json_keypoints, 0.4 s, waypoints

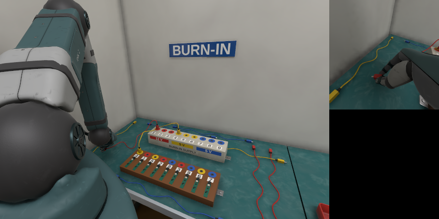R 300 442 45, -20 49 -85, 92 38 0, 1, tips 16 36 125, 16 58 127, 7 45 65. Base. Camera 62 -236 508, 64 66 -39, 70 -71 -6
{"arm": {"points": [324.5, 382.7, 147.1, 291.0, 437.6, 45.3, 310.0, 445.5, 45.4], "thumb": [15.7, 35.7, 124.9], "index": [16.2, 57.9, 126.7], "middle": [6.7, 44.6, 65.0]}, "base": [0.0, 0.0, 0.000]}

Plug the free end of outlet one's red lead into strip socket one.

{"arm": {"points": [324.8, 383.4, 182.4, 296.7, 430.7, 75.3, 314.6, 439.7, 76.4], "thumb": [16.7, 48.7, 120.9], "index": [18.2, 43.9, 121.7], "middle": [6.7, 44.6, 64.0]}}
